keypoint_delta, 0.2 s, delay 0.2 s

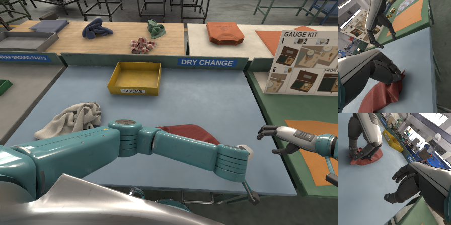R 367 479 217, -12 98 17, -61 -21 77, 50, tips 15 14 125, 21 79 125, 4 80 125. L 234 510 155, 2 100 1, -78 2 -62, 0, tips 14 -37 125, 21 -49 125, 4 -48 126. Base. Head 15 53. Camera 1394, 0 80 60, 100 0 0

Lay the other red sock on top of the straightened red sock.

R500500500t500500500i500500500m500500500 L499493505503498489503499489t502488496i499507497m500504498 B500500500 E499500
